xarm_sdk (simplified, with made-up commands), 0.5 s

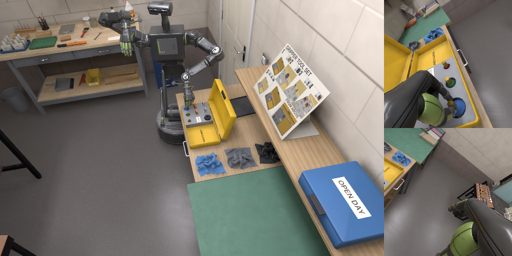R 406 -214 505, 0 0 -100, 100 0 0, 96, tips 15 -12 123, 21 106 124, 4 106 125, -13 107 122, -28 104 102. L 530 145 74, 5 -13 -99, -95 -32 -1, 1, tips 16 -34 124, 17 -55 125, 6 -45 62, -10 -43 56, -22 -42 51. Base. Camera 2005 266 1397, -68 -4 -73, 0 100 -6
right.set_servo_cartesian([406.0, -213.6, 504.8, -179.8, -0.1, 90.0])
right.set_gripper_position(850)
right.move_thumb(15.0, -12.0, 123.1)
right.move_index(21.1, 105.6, 124.2)
right.move_middle(4.0, 106.3, 125.3)
right.move_ring(-12.5, 106.7, 121.6)
right.move_little(-28.1, 104.4, 102.2)
left.set_servo_cartesian([529.7, 144.9, 74.3, -179.7, -7.9, -71.5])
left.set_gripper_position(9)
left.move_thumb(15.8, -33.8, 123.8)
left.move_index(16.8, -54.7, 125.4)
left.move_middle(6.2, -44.9, 62.4)
left.move_ring(-10.1, -43.0, 55.9)
left.move_little(-21.8, -41.9, 50.7)
base.move(0.0, 0.0, 0.0)

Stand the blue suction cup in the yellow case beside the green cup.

right.set_servo_cartesian([406.0, -213.5, 504.8, -179.8, -0.1, 90.0])
left.set_servo_cartesian([530.4, 144.7, 63.4, -179.7, -7.9, -71.5])
left.set_gripper_position(0)
left.move_thumb(17.1, -43.5, 120.9)
left.move_index(17.8, -45.7, 122.4)
left.move_middle(6.1, -44.9, 62.3)
left.move_ring(-10.3, -43.3, 55.8)
left.move_little(-21.4, -41.9, 50.6)
